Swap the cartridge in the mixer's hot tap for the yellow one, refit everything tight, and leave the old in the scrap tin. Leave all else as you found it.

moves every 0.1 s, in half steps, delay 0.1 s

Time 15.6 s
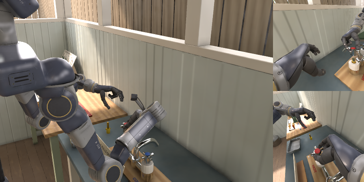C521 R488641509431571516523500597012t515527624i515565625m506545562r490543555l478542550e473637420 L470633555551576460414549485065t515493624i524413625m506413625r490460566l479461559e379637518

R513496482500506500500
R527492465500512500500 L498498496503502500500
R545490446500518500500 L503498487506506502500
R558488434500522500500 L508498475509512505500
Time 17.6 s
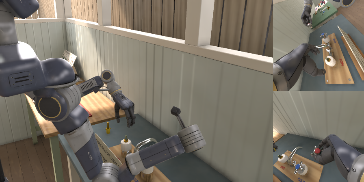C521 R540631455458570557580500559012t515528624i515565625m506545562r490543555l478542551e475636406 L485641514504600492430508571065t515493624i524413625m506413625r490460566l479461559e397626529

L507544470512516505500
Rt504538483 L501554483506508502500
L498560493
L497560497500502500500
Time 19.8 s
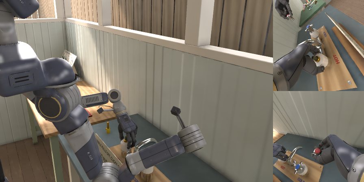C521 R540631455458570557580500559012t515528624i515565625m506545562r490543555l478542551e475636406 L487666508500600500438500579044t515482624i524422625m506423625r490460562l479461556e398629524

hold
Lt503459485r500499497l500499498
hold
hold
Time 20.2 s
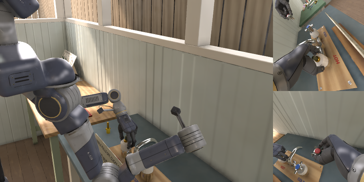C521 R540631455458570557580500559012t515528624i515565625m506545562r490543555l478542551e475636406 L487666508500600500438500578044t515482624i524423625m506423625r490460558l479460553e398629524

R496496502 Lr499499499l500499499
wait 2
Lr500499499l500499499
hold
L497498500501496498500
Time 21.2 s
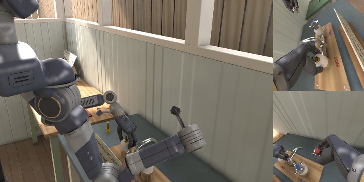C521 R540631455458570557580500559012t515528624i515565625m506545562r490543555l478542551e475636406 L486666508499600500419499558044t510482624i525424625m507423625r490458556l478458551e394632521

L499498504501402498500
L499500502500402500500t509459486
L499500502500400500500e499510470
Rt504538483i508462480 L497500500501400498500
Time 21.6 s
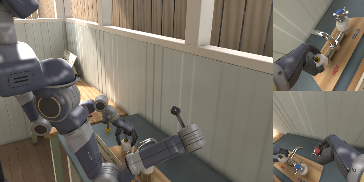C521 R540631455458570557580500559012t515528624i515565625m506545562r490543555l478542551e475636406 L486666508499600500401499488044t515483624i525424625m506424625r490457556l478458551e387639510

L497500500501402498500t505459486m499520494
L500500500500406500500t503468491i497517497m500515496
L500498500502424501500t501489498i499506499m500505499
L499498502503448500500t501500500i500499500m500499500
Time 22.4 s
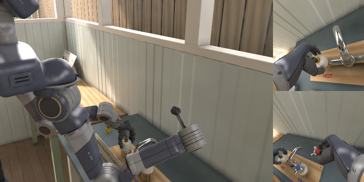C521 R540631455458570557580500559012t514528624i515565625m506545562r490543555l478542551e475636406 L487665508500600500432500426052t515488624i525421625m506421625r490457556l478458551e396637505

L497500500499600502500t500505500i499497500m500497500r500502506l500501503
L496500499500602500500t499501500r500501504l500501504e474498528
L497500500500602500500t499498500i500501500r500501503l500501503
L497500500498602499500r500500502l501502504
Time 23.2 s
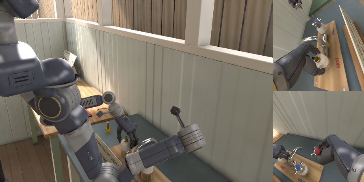C521 R540631455458570557580500559012t513528624i515565625m506545562r490543555l478542551e475636406 L487666508500600501424499565058t515490624i524417625m506417625r490459563l479461558e393633521

L496498499497602500500r500500502
L496496499500602500500
L498498499500602500500
L498498499500598500500t500496500i500505500m500504500
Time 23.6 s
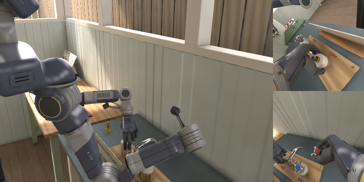C521 R540631456458571557580500559012t513528624i515565625m506545562r490543555l478542551e475636406 L487666508500600501492499600057t515490624i524417625m506417625r490459565l479461559e410619528

L496496499500578500500t500493500i500507500m500507500
L494496500500552500500t500489499i499505500m500505499r500500499l500499500
L496498502500526500500t502476495i499511498m500510497r500500497l500499498
L496498502500508500500t503463489i498519496m500517494
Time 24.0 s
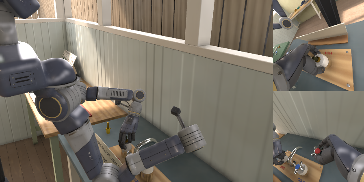C521 R540631455458570557580500559012t513528624i515565625m506545562r490543555l478542551e475636406 L487665508500600500542500591048t515484624i524421625m506422625r490459565l479461559e427606523

Lt503461487i498521495m500518494r500500497l501500497
Rt507538483 Lt504460486i498524495m499521494r500500497l501499498
L494498500500498500500t504462487i498523495l501499498
L493498499500484500500t503465489i498522496m500519495r500500497l500500498
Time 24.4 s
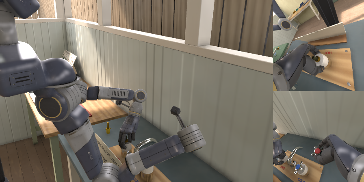C521 R540631455458570557580500559012t514528624i515565625m506545562r490543555l478542551e475636406 L487666508500600500543500590044t515482624i524422625m506423625r490459561l479460556e428604522

L493498499500466500500t503467490i498520496m500517495l500500498
L494500500500438500500t504467490i498518496m500516495r500499497l500500498
L494500500500410500500t505468492i498517497m500515496l500499498e415568530
L494500500501398498500t505469492r499499498l500499498
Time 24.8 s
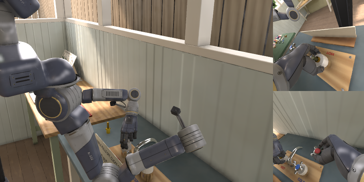C521 R540631455458570557580500559012t515528624i515565625m506545562r490543555l478542551e475636406 L487666508499600501509499600045t514483624i524423625m506423625r490459558l479460553e420611526

L494500500500398497500t504470492i499516497m500514496r499499498
L494500500498398499500l500499499
Rt504538483 L496500499500396500500r500499499
L496500499500396500500t505471493i498516497
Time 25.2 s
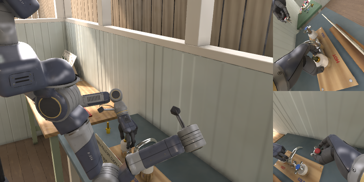C521 R540631455458570557580500560012t515528624i515565625m506545562r490543555l478542551e475636406 L487665508500600501436499577045t514483624i524423625m506423625r490458556l478458551e400627526

L496500499498398499500
L497500497501398498500
L497500497501398498500
L497500497500398500500
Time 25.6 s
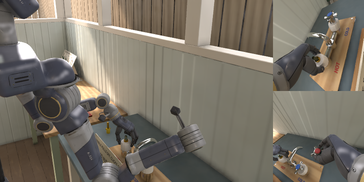C521 R540631455458570557580500560012t515528624i515565625m506545562r490543555l478542551e475636406 L487665508500600500400499510045t515483624i524423625m506423625r490457556l478458551e388637514

L497500497500398500500
L497500497501398498500
L498500499501400498500t503478495i499512498m500510497
L500500497503420500500t501492499i500504499m500504499e558482499
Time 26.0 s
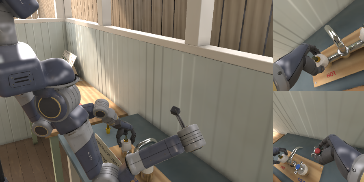C521 R540631455458570557580500559012t515528624i515565625m506545562r490543555l478542551e475636406 L486665508500600499422500437045t515483624i524423625m506423625r490457556l478458551e390639507

L500500497503448500500t500501500i500499500m500499500
L500498500500488500500t500502500i500498500m500498500
L498498499500528500500t501502500i500496500m500497500
L497500500500564500500t501503500i500495500m500496500
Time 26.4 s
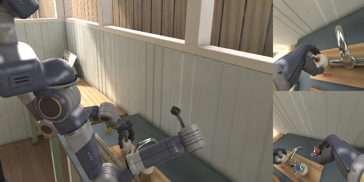C521 R540631455458570557580500559012t515528624i515565625m506545562r490543555l478542551e475636406 L487665508500600500441500420050t514487624i524421625m506422625r490457556l478458551e398637506

L496500502500588500500t501505500m500496500r500500503l501502502
L496498499500600500500t500503500i500499500r500501504l500501503
L497498500500602500500t500501500r500502507l501502506
L499498502500602500500r500501504l500501504
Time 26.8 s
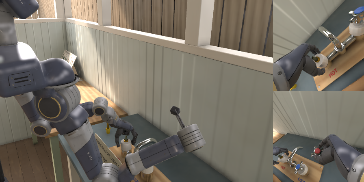C521 R539631455458570557580500559012t515528624i515565625m506545562r490543555l478542551e475636406 L486665508499600500403499474058t515490624i524417625m506417625r490458559l478459554e388639508

L499500502500602500500t500499500r500500504l500500502e512478554
L497500500498602499500r500500502l500500502
L497498500498602499500r500500502
L497498500499602502500r500500502
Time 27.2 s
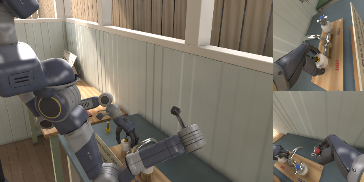C521 R540631455458570557580500559012t515528624i515565625m506545562r490543555l478542551e475636406 L487666508500600501413500549057t515490624i524417625m506417625r490459564l478460558e390635518

L496498499499602502500l500500501
L497498497500602500500r500501501
L498498499500602500500l501500501
L497496500499602502500
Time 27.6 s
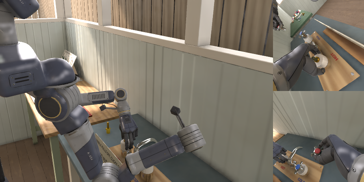C521 R540631456458571557580500559012t515528624i515565625m506545562r490543555l478542551e475636406 L486666508500600501473499596057t515489624i524417625m506417625r490460566l478461559e405623528

L497496500500596500500t500495500i500504500m500504500
L498496499498576499500t500493500i500507500m500507500
L496498499498552499500t501492500i499504500m500503500r500500499l500500499
L494498500500528500500t501483498i499508499m500507499r500500497l500500497
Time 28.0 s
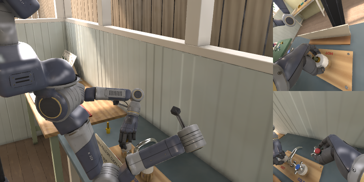C521 R540631455458570557580500559012t515528624i515565625m506545562r490543555l478542551e475636406 L487665508500600500536500593049t515485624i524421625m506422625r490460566l479461559e424608525

Lt502473494i499512498m500511497
Lt502473494i499514498m500512497r500500497l501500497
Lt502471492i499516497m500514496r500500497
L496500499500496500500r500500497l501499498
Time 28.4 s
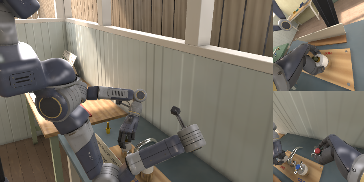C521 R540631456458570557580500559012t515528624i515565625m506545562r490543555l478542551e475636406 L487665508500600500544500590045t515483624i524422625m506423625r490460562l479460556e428605523

L494500500500472500500r500500497l500500498
L494500500501446498500r500500497l500500498
L494500500501424498500e428556533
L494500500500408500500r500499498l500499498
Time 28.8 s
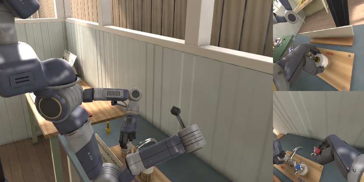C521 R540631455458570557580500559012t515528624i515565625m506545562r490543555l478542551e475636406 L487665508500600501517499599045t514483624i525423625m506423625r490460559l479460553e422610526

L496500499500402500500
L496500499500402500500
Rt504537483i508462479 L496500499501402498500t505471493r499499499l500499499
L497500500501402498500
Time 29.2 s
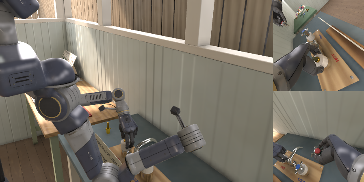C521 R540631456458570557580500560012t515528624i515565625m506545562r490543555l478542551e475636406 L487665508499600500446499584045t513483624i525423625m506423625r491459557l479459552e402625528

L497500500500402500500
L497500500500402500500i497515498r500498499
L496502499501400498500
L497502497501400498500
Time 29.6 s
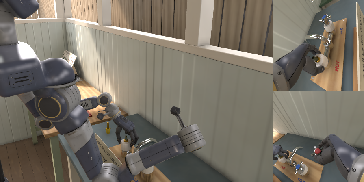C521 R540631455458570557580500559012t514528624i515565625m506545562r490543555l478542551e475636406 L486665508499600500403500525045t515483624i524423625m506423625r490458556l478458551e389635518

L498502499502402501500
L498502499502402501500
L498502499503402500500
L498500499503406500500t503478496i499512498m500510498e554486495
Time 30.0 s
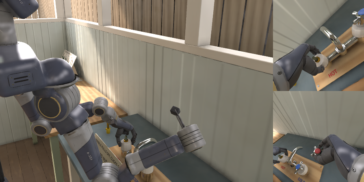C521 R539631455458570557580500559012t514528624i515565625m506545562r490543555l478542551e475636406 L486665508500600499412499452045t515483624i524422625m506423625r490457556l478458551e389639508

L499500502503424500500t501492499i500504499m500503499
L499500502500450500500t500501500i500499500m500499500
L497500500500488500500t500501500i500497500m500497500
L497500500502526501500t501502500i499496500m500497500
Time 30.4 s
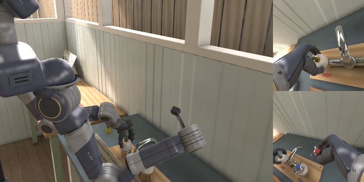C521 R540631455458570557580500559012t514528624i515565625m506545562r490543555l478542551e475636406 L487665508500600500445500417048t514485624i524422625m506422625r490457556l478458551e398636507

L497500500502562501500t501503500i500495500m500496500
L497500500500590500500t500506500i500497500m500495500r500502504l500502504
L496498499500600500500t500504500m500498500r500501504l500501503
L497496500500602500500t500501500r500502507l501502506
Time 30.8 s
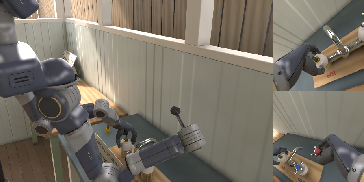C521 R540631455458570557580500559012t514528624i515565625m506545562r490543555l478542551e475636406 L486665508499600500410499456058t515490624i524417625m506417625r490458558l478460553e390639508

L497498500500602500500e492488543
L499498502498602499500r500501505l501501504
L499500502498602499500t500499500r500500502l500500502
L497498500498602499500r500500502
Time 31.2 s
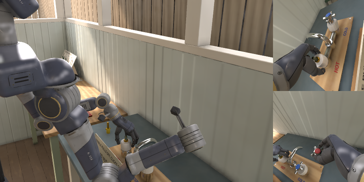C521 R540631455458570557580500559012t514528624i515565625m506545562r490543555l478542551e475636406 L487665508500600501405499532058t515490624i524417625m506417625r490460565l479461558e388636516

L496498499499602502500l500500501
L496498499499602502500
L498498499500602500500
L498498499500602500500
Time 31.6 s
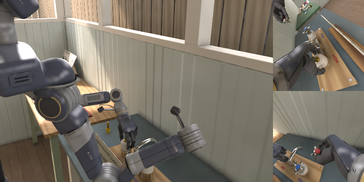C521 R540631456458571557580500559012t514528624i515565625m506545562r490543555l478542551e475636406 L486666508500600501455499589057t515489624i524417625m506417625r490460566l479461560e400626528

L498496499500602500500
L497496500498596499500t500496500i500504500m500504500
L497498500498576499500t500493500i500507500m500507500
L496498499500552500500t500492500i499504500m500503500r500500499l500500499
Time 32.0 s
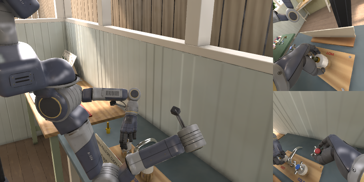C521 R540631455458570557580500559012t514528624i515565625m506545562r490543555l478542551e475636406 L487665508500600500527500596053t515487624i524419625m506420625r490460566l479461560e420610528

L494498500500528500500t500501500i500503500m500502500r499500500l501500500
Lt500492499i500504500m500503500r500500499
Lt501481497i499509499m500509498r500500497l500499498
Lt502470493i499514497m500513496l500500497
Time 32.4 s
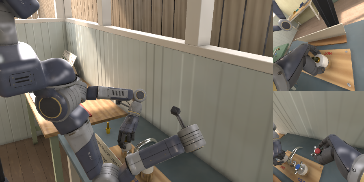C521 R540631455458570557580500559012t514528624i515565625m506545562r490543555l478542551e475636406 L487665508500600500544500590048t515485624i524423626m506422625r490460565l479461559e427605524

Lr500500497l501500497
Lt502471493i499515497m500515496r500500497l501499498
Ll501499498
L494498500r500500497l500500498
Ll500500498
Lr500499497l500500498
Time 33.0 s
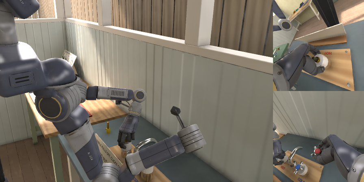C521 R540631455458570557580500559012t514528624i515565625m506545562r490543555l478542551e475636406 L487665508500600500543500590045t515484624i524424625m506423625r490460560l479460555e427605524

hold
Lr500499498l500499498
L494498500500486500500
L494500500500460500500
L494500500500434500500r499499499l500499499e439546532
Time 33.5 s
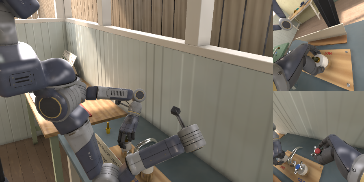C521 R540631455458570557580500559012t514528624i515565625m506545562r490543555l478542551e475636406 L487665508500600500539500592045t514484624i524424625m506423625r490459557l478459552e426606525

Rt506537484 L494500500500416500500
L494500500500406500500
L496500502500402500500t505471492r500499499
L496500502500400500500
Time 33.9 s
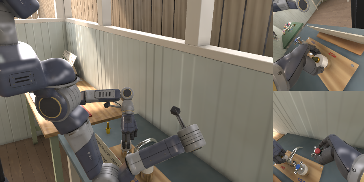C521 R540631455458570557580500559012t515528624i515565625m506545562r490543555l478542551e475636406 L486665508500600500481500598045t513483624i525424625m506423625r490458556l478458551e409619530

L496500502501400498500
L496500502501402498500t506471493r500499500
L494500500500402500500
L494500500500402500500
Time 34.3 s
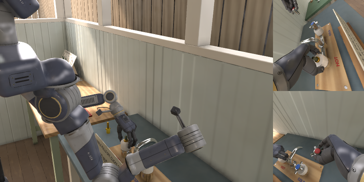C521 R540631455458570557580500559012t515528624i515564625m506545562r490543555l478542551e475636406 L486665508500600500419500559045t515483624i525423625m506423625r490457556l478458551e392632523

L494500500500402500500
L496500499502400501500
L496502499503400500500
L496502499503402500500e530498483
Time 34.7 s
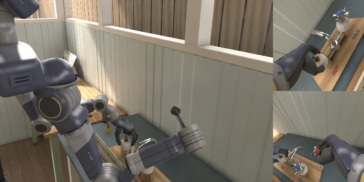C521 R540631455458570557580500559012t515528624i515564625m506545562r490543555l478542551e475636406 L486665508499600499401499487045t517483624i525423625m506423625r490457556l478458551e387638511

L497500500500402500500t502472493i497516497
L497500500500414500500t501486498i498508499m500508499
L497500500503436500500t499500500i501500500m500500501
L497500500502468501500t500501500i501498500m500498500
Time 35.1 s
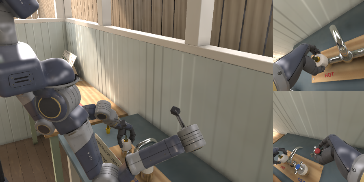C521 R540631455458570557580500559012t515528624i515564625m506545562r490543555l478542551e475636406 L486665508500600500433500425046t517483624i524423625m506423625r490457556l478458551e395637508

L497500500500508500500t500502500i500497500m500497500
L497500500500546500500t500502500i500496500m500496500
L496498502500578500500t499506500i500495500m500495500r500501502l500501501
L496498499500596500500t499505500i499498500m500498500r500504504l501503503
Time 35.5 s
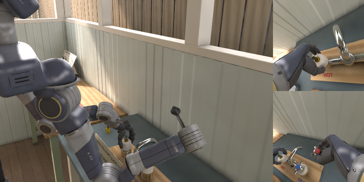C521 R540631455458570557580500559012t515528624i515564625m506545562r490543555l478542551e475636406 L486665508500600500432500427052t517487625i525420625m506419625r490457556l478458551e395637508

L498498499500602500500t499502500r500501505l500501504e462502523
L498498499498602499500r500501503l500501503
L499498502498602499500t499499500r500499505l501500505
L499498502500602500500t499499500
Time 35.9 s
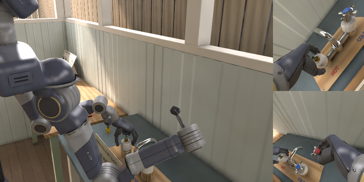C521 R539631455458570557580500560012t515528624i515564625m506545562r490543555l478542551e475636406 L486665508499600500400499493058t516490625i524417625m506417625r490459561l478460555e387638512

L497498500500602500500l501500504
L496498499497602500500r500500502
L497496500497602500500
L497496500498602499500r500501501
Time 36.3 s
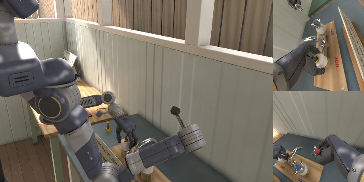C521 R540631456458570557580500559012t515528624i515564625m506545562r490543555l478542551e475636406 L486666508499600501424499565057t515490625i524417625m506417625r490459565l479461559e394631525

L498498499500602500500
L498498499500602500500
L498496499499602502500
L498496499500588500500t500492500i500509500m500509500
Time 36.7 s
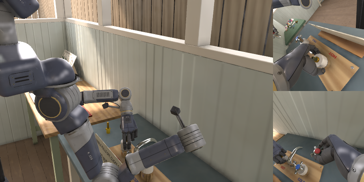C521 R540631456458571557580500559012t515528624i515564625m506545562r490543555l478542551e475636406 L486665508500600501492499600057t515490625i524417625m506417625r490460566l479461560e412616530

L496496499500564500500t500497500i500502500m500502500
L494498500500540500500t501487499i499506500m500506499r500500498l500500498
Lt501478496i499510499m500509497r500500497
Lt502471493i499514498m500513496r500500497l501500497
